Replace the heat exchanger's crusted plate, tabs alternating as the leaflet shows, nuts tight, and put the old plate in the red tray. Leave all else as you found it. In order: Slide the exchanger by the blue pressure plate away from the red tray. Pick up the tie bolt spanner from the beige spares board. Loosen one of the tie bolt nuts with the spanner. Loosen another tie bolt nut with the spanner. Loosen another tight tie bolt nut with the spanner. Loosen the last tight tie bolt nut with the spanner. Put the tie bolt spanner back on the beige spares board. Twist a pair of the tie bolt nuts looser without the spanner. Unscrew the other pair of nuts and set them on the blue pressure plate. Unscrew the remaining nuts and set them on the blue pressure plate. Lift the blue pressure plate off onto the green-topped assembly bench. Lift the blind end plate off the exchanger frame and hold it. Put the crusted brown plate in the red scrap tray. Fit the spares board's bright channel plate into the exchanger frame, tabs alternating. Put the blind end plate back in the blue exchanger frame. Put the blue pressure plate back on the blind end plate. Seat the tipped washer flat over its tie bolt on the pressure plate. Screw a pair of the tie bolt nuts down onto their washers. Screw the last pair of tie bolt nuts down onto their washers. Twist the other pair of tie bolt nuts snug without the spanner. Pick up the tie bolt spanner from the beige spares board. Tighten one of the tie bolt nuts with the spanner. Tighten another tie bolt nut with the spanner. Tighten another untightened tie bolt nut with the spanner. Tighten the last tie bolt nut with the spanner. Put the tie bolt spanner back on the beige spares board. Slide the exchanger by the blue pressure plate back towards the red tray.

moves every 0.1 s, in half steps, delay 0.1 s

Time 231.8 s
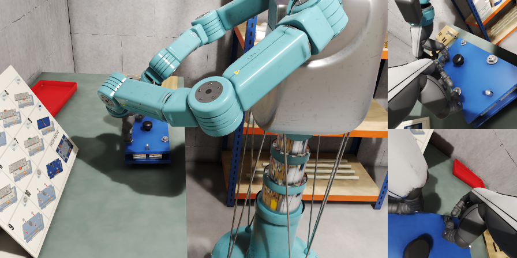C529 R459642520500600500409500542005t518532607i518561608m507544574e517581573 L462641488500600501506501400006t517468607i518438608m506457574e517582423

R500500500500502500500t500504500i500495500 L500502500500502500500t500496500i500505500
R500504500500504500500t500505500 L500506500500506500500t500495500
R500508500500504500500i501495500 L500508500500508500500i501505500
R500506500500500500500i501495500 L500504500499502499500i501506500
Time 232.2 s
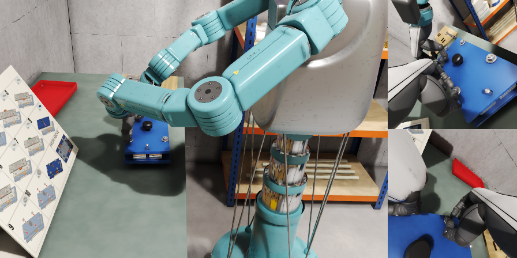C529 R459642520499600500410500544000t518536607i519557608m507544574e517581572 L462642488500600501503501400000t517464607i518442608m506457574e516582424

R501504499501494499500i501495500 L500502500499494499500t500501499i500503499
R501504499501490499500t500499499i500498499 L501502499500490500500t501500498i501504497m500500498
R501504499499490499500t500501498i500497498m500500499 L500504497499490501500t501497497i501506496m500500497
R503504497499490499500m500500498 L500502497499490501500t501496498
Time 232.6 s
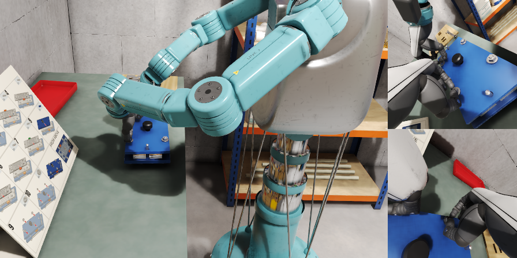C529 R459642520500600500408500540000t518536606i519555608m507544574e517581574 L462642489500600500508500400000t518464605i519443608m506456573e517582423

R503504497500476500500t500503498i500496498m500500497e494494524 L500500497500478500500i501507497m500500497
R501502499500446500500i501496499 L500502494500446500500t500495498
R501502499500418500500t500503499 L501502496500420500500t501494498i501508496e541518465
R500502497501404499500t500504498i501495498m500500499 L503502494500406500500t501494497m500500499e555544480
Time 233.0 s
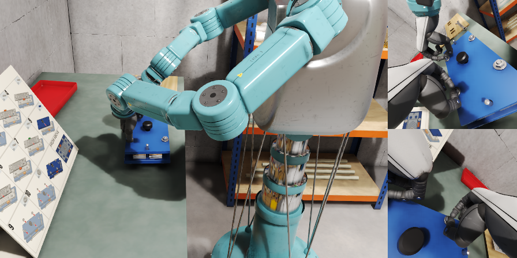C529 R459642520500600500400500507000t518537606i519554607m507544571e516579583 L462642489500600499540499408000t517464605i518443609m506456570e521583418

R500504497501400499500i501494497m500500498 L503502494500400500500t502493497i502509495
R503504497499400499500t501505498 L503502494500398500500i502510494m500500499
R503504497499404499500t500506497i501493497e488460533 L503502494501404501500t502492497i502511494m500500499
R504504498500416500500 L503502494501416501500t502492496m500500499
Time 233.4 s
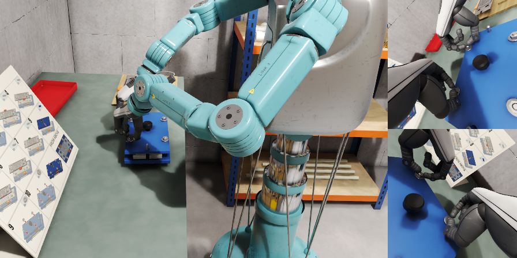C529 R458642520500600500419500442000t518537606i519554607m507544570e514573594 L462642488500600500589500455000t517463605i518443608m506456569e529593420

R503504500500428500500t500507496i501492496m500500499 L503500497500428500500i502511494m500500499
R503504500500436500500i502491495 L504502498500432500500t502491495i502512493
R501504499500436500500t501508496 L506502500499434501500t502490495m500500499
R501504499500434500500i502490495m500500499 L506502500500434500500t503490494i503512492
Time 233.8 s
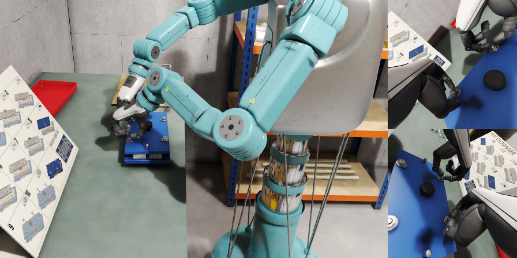C529 R458642519500600500455500411000t518537606i520554608m507544569e513571592 L462642487500600500600500502000t517463606i518443609m506456568e532601430

R504504498500436500500t500509495i501490494 L504502501500436500500t503489494i503513492m500500499
R504502498500450500500 L504502501500450500500
R504504501500464500500t501510494i501489493m500500499 L503500503500466500500t503488493i503513491m500500499
R503504500500472500500 L503500503500474500500i503514491
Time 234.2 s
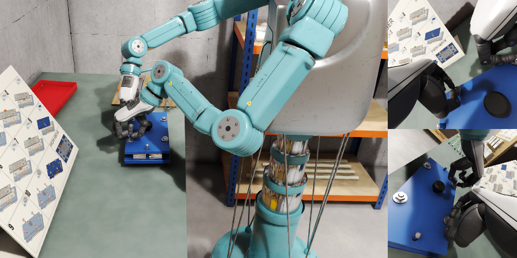C529 R458642519500600500489500401000t518537606i519554608m507544568e513574583 L462642487500600500593500537000t516463606i518444608m506456567e531605439

R501502501500474500500t501511493i502488492 L502500504500474500500t503487493m500499499
R501502501501474499500 L502500504500474500500t503487492i503515490
R501502501501474499500t501513493i503487492m500500499 L502500504500474500500t504486492m500500499
R499502501500474500500 L502502504500474500500t504485491i503516489m500500499
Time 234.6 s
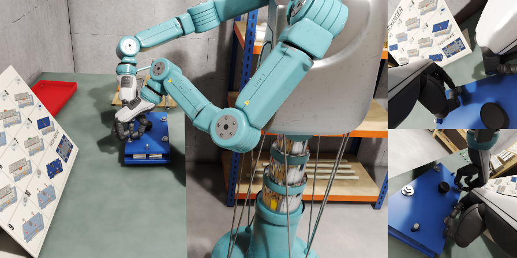C529 R458642519500600500507500400000t519537606i519554608m507544567e513573574 L463642487499600500585501553000t516463606i519444608m506456566e531606445

R501502501500478500500t501514492i503486491e507480413 L502500504500478500500
Re507484440 Lt504484490
Rt500515491i503485490m500500499 Lt505484490i504517488m500500499
R503504503501498501500
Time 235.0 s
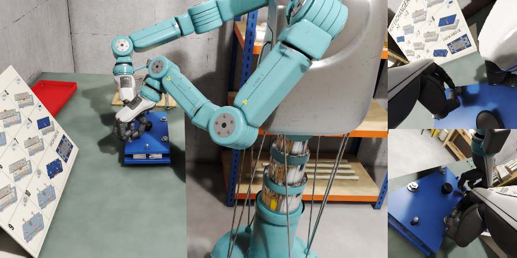C529 R458642519500600500517500401000t519537606i519554608m507544566e514570562 L463642487499600500579501561000t516463606i519444608m506456565e530607448

Rt501516490i504484489 Lt505483489i504518487
hold
Rt501514491i503485490m500500499 Lt505484490i504516489
Rt500506497i501493497 Lt502493496i501507496
Rt500499500i501500500m500500501 Lt500501500i500499500
Ri500501500m500500501
Rt500498500i500502500 Lt500503500i500498500
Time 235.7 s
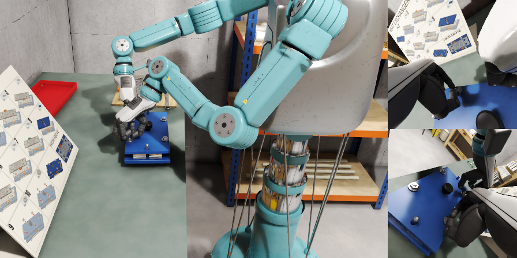C529 R459642519500600500518500402000t518536606i519554608m507544566e514570562 L463642487499600500579501561000t516463606i518443608m506456565e530607448

Rt500497500i499503500 Lt500504500i500497500
Rt500495501i499506501 Li500497500
Rt500494501i499508500m500500504 Li499496499m500500501
Rt500494501i499508501m500500502 Lt501501501m500501505
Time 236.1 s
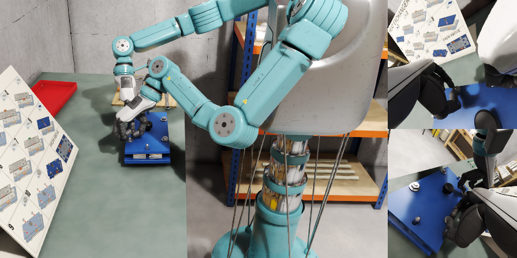C529 R459642519500600500518500402002t518533606i519557607m507544566e514570562 L463642487500600500579501561004t516467605i518440608m506456565e530607448

Rt499500500m499500506 Li500499500m500500506
R500498500500502500500i500501500m499500505 Lt501500501m500500506
R497498500500508500500i500498500 L500500500500508500500t501500500i500501500m500500505
R497500500500518500500 L499500501500518500500
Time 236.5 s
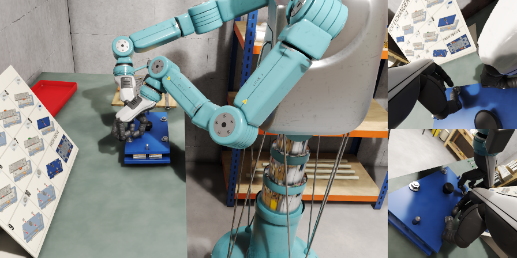C529 R459642519500600500517500401007t517531607i518564608m506544572e513571566 L463642487499600500579501561005t517467606i518438608m506456571e530607448

R500500500500524500500m500500501 L499500501500524500500m500500502
R503498500500526500500m500500501 L500498500500524500500m500500501
R501496501499526501500 L501498499501526499500m500500501
R500498500497526500500 L500500497500526500500
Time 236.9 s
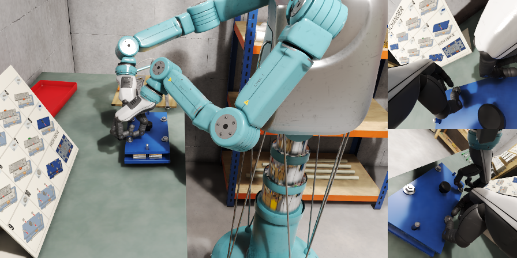C529 R459642519500600501500501400005t517532607i518562608m506543574e513573580 L463642488500600500588500547005t517467606i518438608m506457573e531606443

R499498501499526499500 L500500500500526500500
R500498500500524500500 L500500500500524500500
R500498500500524500500 L500498500500524500500
R500498500500532500500 L500498500500530500500
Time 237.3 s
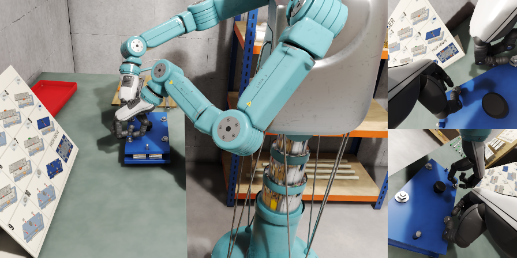C529 R459642519500600500482500402005t517532607i518562608m506543574e513573586 L462642487500600500595500530004t517467606i518438608m506457574e532605437

R500498503500546500500 L497498500500546500500e497478453
R500498503500558500500 L497496500501560499500
R501496501500564500500e502490530 L499496499501564499500
R503496500499568499500 L500496500500566500500
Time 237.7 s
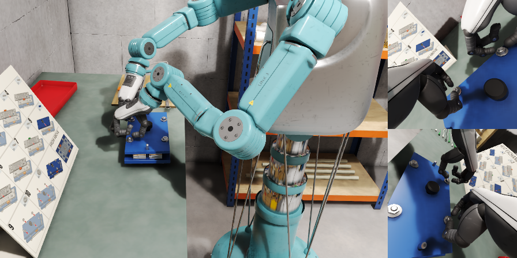C529 R459641520500600501451501413005t517532607i518562608m506543574e513570593 L462641488500600500600500496004t517467606i518438608m506457574e532600427

R501498501499572499500 L499498501500570500500
R500498500499574501500 L497498500500572500500
R497500500499578501500 L497498500501576499500
R500500500499588501500 L499500501501586499500
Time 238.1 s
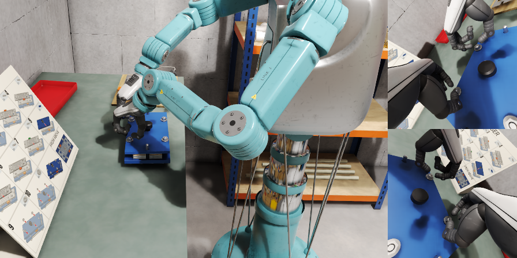C529 R459641520500600500415500448005t517532607i518562608m506543574e514574593 L462641488500600499585500448004t517467606i518438608m506457574e529592419

R500502500500594500500 L499502501501594499500e460450487
R500502500501598501500 L497502500500596500500
R501504501501598501500 L497502500500596500500
R503502500501584501500 L500502506503584500500
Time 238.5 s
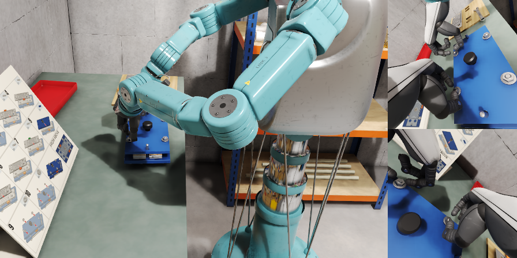C529 R459641520500600499401500512005t517532607i518562608m506543574e516580580 L462641488500600499536499407004t517467606i518438608m506457574e521584420

R503502500501548499500 L502500504503550500500
R501502501501516499500
hold
hold
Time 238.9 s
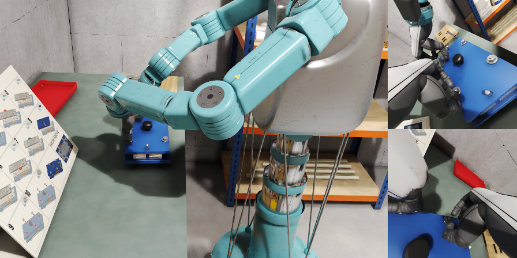C529 R459641520500600500409500541005t517532607i518562608m506543574e517581574 L462641488500600500507500400004t517467606i518438608m506457574e518584423

R500500500500510500500t500498500i500501500 L500500500500488500500t500502500i500498500
R500502500500520500500 L500500500500478500500
R500504500500516500500 L499504499500482500500
R500508500 L499508499
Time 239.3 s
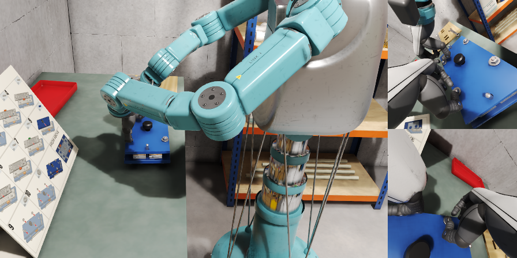C529 R459642520500600500412500548007t517531607i518563608m506544574e518582571 L462641488500600500516500401007t517469606i518437608m506457574e519584422

hold
hold
hold
R500500500500496500500t500503500i500497500 L501500499500496500500t500498500i500503500
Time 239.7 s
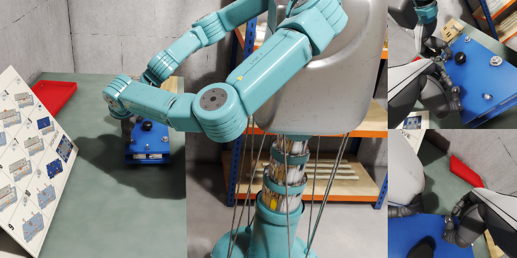C529 R459643520500600500413500549008t517530607i518563608m506544574e518582571 L462642488500600500517500402007t517469606i518436608m506457574e519584422

R500500500500492500500t500505500i500495500e496492507 L500500500500492500500t500495500i500505500
R500500500500490500500i500495500 L500500500500490500500
R499500499500490500500i501494500 L500500500500490500500i500505500
R500500500500490500500t501500500i501494500 L501502501500492500500t501503500i501505500
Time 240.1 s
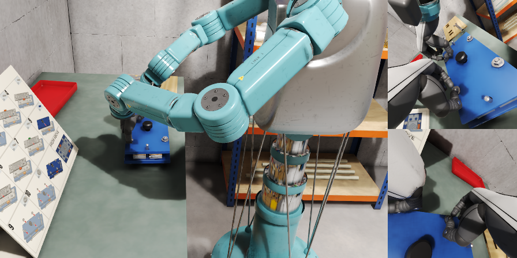C529 R459643520500600500410500544001t517535607i518559609m506544574e517581572 L462642488500600500524500403001t517465606i518441608m506457574e520584421

R500500500500490500500t500497499i500499499 L500500500500492500500t500503500i500501500
R500500500500490500500t501506495i501492494m500500499 L500502500500490500500t501494496i501507495m500500499
R501500499500490500500t502515491i503485489m500500497 L501500499500490500500t502485492i503514490m500500497
R501500499500490500500t502516491i504484489 L501500499500490500500t503479488i505519486
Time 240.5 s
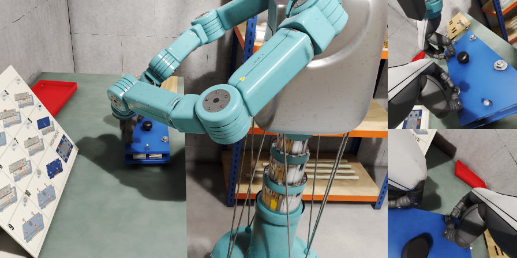C529 R459643520500600500407500537002t518534606i518557608m506544573e517581575 L462642488500600500530500405001t518466606i518442608m506457573e521585420

R500500497500484500500t502518490i504482488m500500497 L501500499500486500500m500500497
R499500499500456500500m500500497 L500500497500464500500t503478487i505521485m500500497
R499500499500424500500t502519489i504481487m500500497 L500502497499442499500m500500497
R497500497500406500500m500500497e491478577 L503502497500430500500m500500497
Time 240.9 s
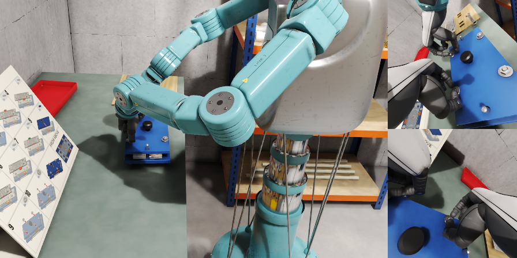C529 R459642520500600500400500508001t519534606i518557609m506544569e517580583 L462642488500600499552499414001t518465606i518442609m506457569e524585418

R497502497500402500500t501520488i504480486m500500497 L503502497500428500500t503479486i505522484m500500497
R500502497501402499500 L503502497500426500500
R501502496500404497500t502521487i505479485m500500497 L501502499500426500500m500500497
R503502497499414499500e488462513 L501502499501434501500
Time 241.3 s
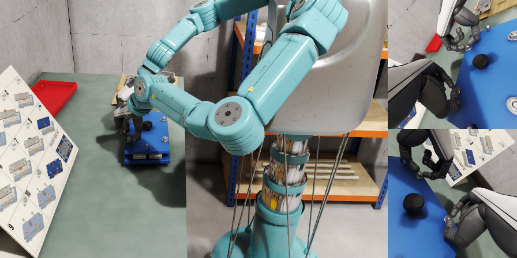C529 R458642520501600501418501442001t518534607i519557609m506544566e514574593 L462642488500600499587500451001t518465607i519442609m506457566e528591419

R501502499499426501500 L503502497501444501500
R501502499501434501500t502521486i505478484m500501498 L503502497500450500500m500499498
R501502499501434501500 L501502499500450500500
R501502499500432500500 L501502499500450500500
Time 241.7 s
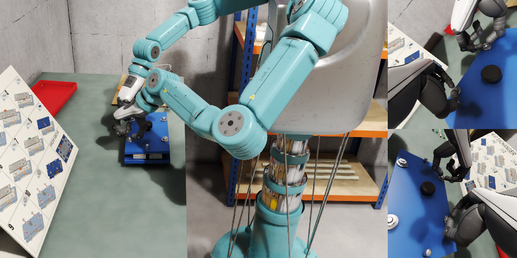C529 R458642519500600500456500410001t518534607i518557609m506545563e513571591 L462642488500600500599500487001t518465607i519442609m506456563e531598425

R501502499500436500500 L501502499500452500500
R501502499500448500500 L501502499499462499500
R501502499500460500500 L501502499500472500500
R501502499501466501500 L501502499500478500500
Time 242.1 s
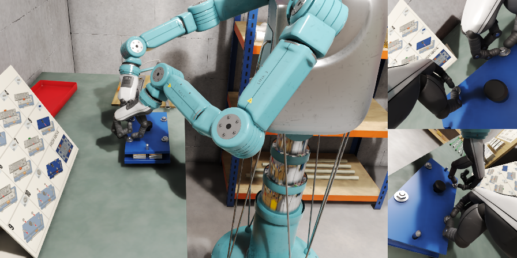C529 R458642519500600500492500400001t518534607i518557609m506545563e513574581 L462642487500600500599500515001t518465607i519442609m506456563e531602432

R501502501501470501500 L503502500500478500500
R500502500501470501500 L503502500500478500500e494504519
R501502501500470500500 L503502500500478500500
R506502500500476500500e509478415 L501502499500484500500
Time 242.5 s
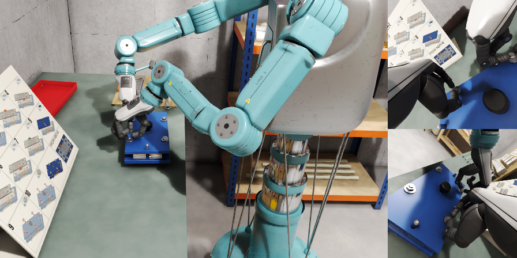C529 R458642519500600499514499401001t518535607i518557609m506545563e513571567 L462642487499600500595501531001t518465607i519442609m506456563e530603436

R507502501
hold
hold
R504502501t502516491i504484489 Lt501484490i503516489
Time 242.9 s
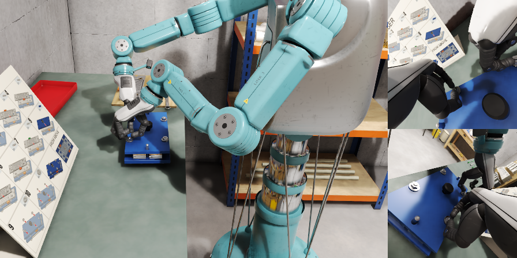C529 R459642519500600499519499402001t517535607i518557609m506545563e514570562 L462642487499600500594501534001t518466607i519442609m506456563e530603437

Rt501505497i501495497e501500496 Lt500495498i501505498
Rt501499500i500501500 Lt500501500i500499500
Rt501498500 Lt500502500
Rt501497500i500502500 L501502501t500503500i500497500
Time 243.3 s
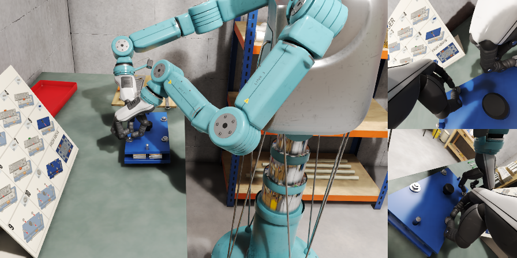C529 R460642519501600499519499402002t517534607i518558609m506545563e514570561 L462642487499600500594501534002t518466606i519442609m506456563e530603437

Rt501496500i500503500 Lt500504500i499497500
Rt500495500i499506499m500499503 Lt500504500i499494500m500500502
Rt500498500m500500506 Lt500502500i499496499m500501506
Rm500500506 Lm500500506
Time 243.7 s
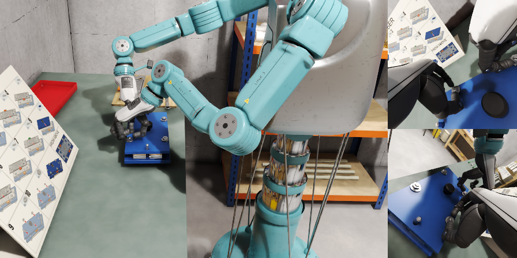C529 R459642519500600500519500402009t517529607i518563608m506544566e514570561 L463642487499600500594501534009t518470606i518437609m506456565e530603437

Ri500500499m500500506 Li500500499m500500506
R497500500500502500500m500500505e499502513 L500500500500502500500m500500506
R494500500501512501500m500499504e493514557 L500498500500512500500t499499500
R494500500501524501500m500500503 L499498499500522500500
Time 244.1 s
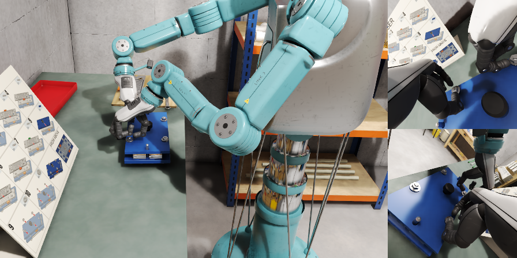C529 R459643519500600500516500401009t517530607i518564608m506544572e513571566 L463642487499600500595501531008t518470607i518436608m506456573e530603436

R497498503500528500500 L497498500500528500500
R501498501499528499500 L500500500500528500500m500500501
R500498500499528499500m500500501 L500498500500528500500
R500500500499530501500 L500498500500528500500
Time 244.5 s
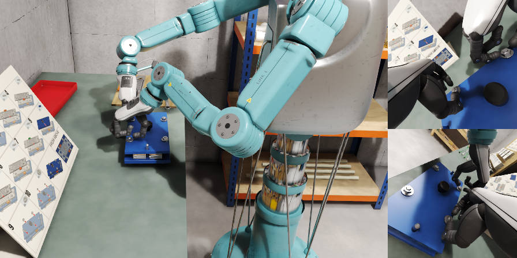C529 R458642519500600500495500400009t517530607i518564608m506544574e513573580 L462642488499600500599501511008t517469607i518436608m506457574e530601431

R500500500499530501500 L499498499500530500500
R501500501500540500500e499490545 L499500499501540499500
R500498503500554500500 L497498500501554499500
R500498503500562500500 L497498500500562500500
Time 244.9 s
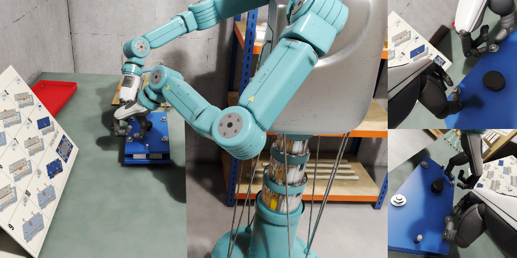C529 R458642519499600501467501406008t517530607i518564608m506543574e513572590 L462642488500600500598500482008t517469607i518436608m506457574e530597424

R503498500499566499500e501488531 L500498500500566500500
R503498500499568499500e506508520 L500498500500566500500
R501498501499570499500 L500500500500568500500
R499500501500574500500 L499500501500572500500
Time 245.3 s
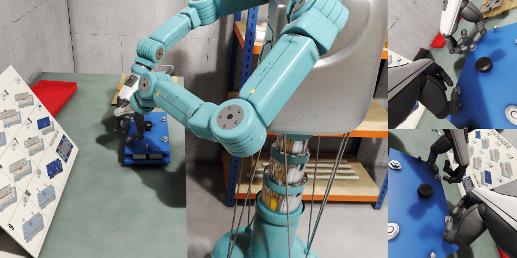C529 R459642520501600501428501431008t517530607i518564608m506543574e514572594 L462641488500600500579500439008t517469607i518436608m506457574e528589417

R497500500499582501500 L499500501501582499500e463454493
R500500500499590501500 L499500501501588499500
R499500501500594503500 L497502500500592500500
R500502500501598501500 L502504504500596500500
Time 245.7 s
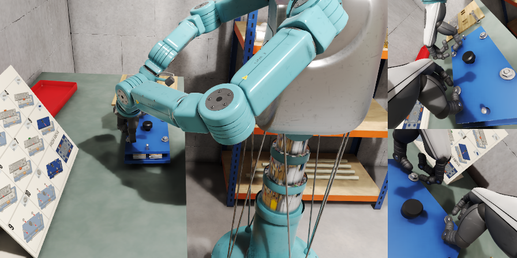C529 R459642520500600500401500485008t517530607i518564608m506543574e516578588 L461642488500600499531499405008t517469607i518436608m506457574e520582419

R500504500500602500500e506518412 L503502506501602499500
R503504500500600500500 L502502504501602499500
R503504500503568500500 L502500504500570500500
R504502501503530500500 L501500501500530500500
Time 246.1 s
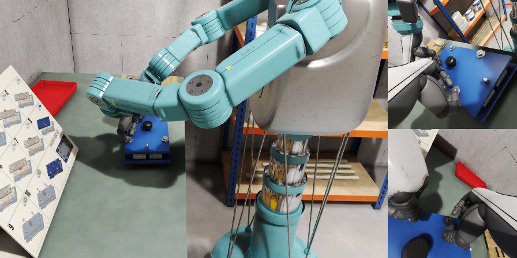C529 R459642520500600499411500547008t517530607i518564608m506543574e518581571 L462642489500600501468500405008t517469607i518436608m506457574e510581433

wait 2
R500502500
hold
R500502500500498500500t500502499i500498500 L500500500500498500500t500498500i500502500
R500500500500480500500t501505499i501495500 L500500500500490500500t500496500i500505500
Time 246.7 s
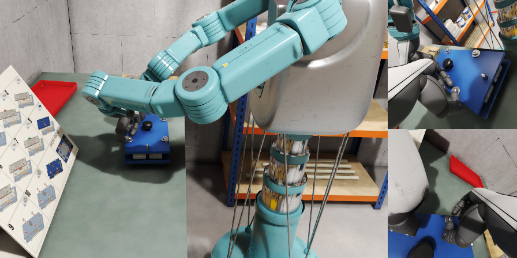C529 R459642520500600500413500549008t517530607i518563608m506543574e518582570 L462642489500600500465500406007t517469607i518436608m506457574e510580433

R499500501500462500500 L500502500500480500500t500496500
R497500500500466500500t500504500i500495500 L500502500500480500500t500497500i500505500
R500500500499480499500i500495500 L501500499500484500500t500499500i500505500
R499500499499488499500t500497500i501495500 L500500500500488500500t501503500i501505500
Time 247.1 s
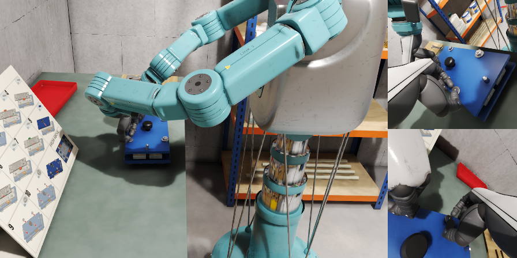C529 R459643520500600500405500531002t518534606i518558608m506544574e517582577 L462642488500600500477500403002t517466607i518442608m506457574e512581430

R500500500500490500500t501500498i501497498 L500500500500490500500t501499498i501503498
R500500500500490500500t501510494i502490493m500500497 L499502499499492501500t501490494i502510493m500500498
R501500499500490500500t502518489i503483487 L500500497500490500500t502481489i503516488m500500497
R501500499500490500500t502520488i504481486m500500497 L500500497500490500500t502479487i504519485
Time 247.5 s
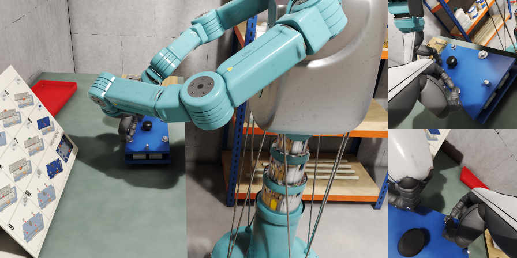C529 R459642520500600500403500523002t518534606i518557608m506544573e517581579 L462642489500600500483500401002t518466606i518443608m506457573e513582428

R500500500500488500500t502521488i505479485m500500497 L500500497500486500500t503479487i505521485m500500497
R499500499500462500500t502521487m500500497e494486533 L500500497500462500500t503478486m500500497
R499500499500432500500m500500497 L500500497500434500500m500500497
R499502499500416500500m500500497 L498502496500416500500m500500497
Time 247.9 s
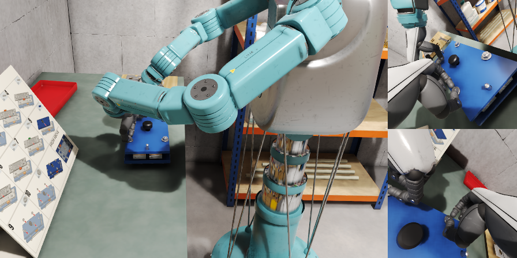C529 R459642520500600500400500504001t518534606i518557609m506544569e516579586 L462642489500600500504500400001t517466607i519442609m506456570e517582423

R499502499500412500500 L500502494500412500500
R500502497501410499500m500500497e488466539 L501502496500412500500i505522484m500500497
R500502497501412499500 L501502496500412500500
R501502499500420500500i505478484m500500497 L503502497501420501500m500500497
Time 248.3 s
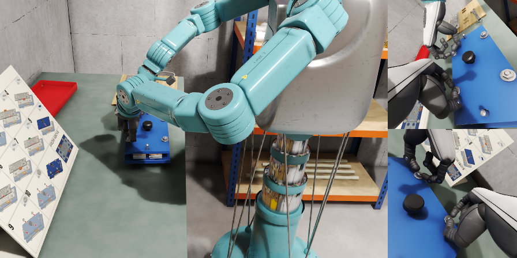C529 R459642520500600500417501444001t518535606i518558609m506544566e514573594 L462642488500600499561499420001t518466607i518442609m507456566e524584416

R501502499500428500500 L503502497501428501500
R501502499500432500500 L503502497501432501500
R500502500500434500500t502521486m500501499 L503502497500432500500m500499498
R500502500500432500500 L503502497500432500500
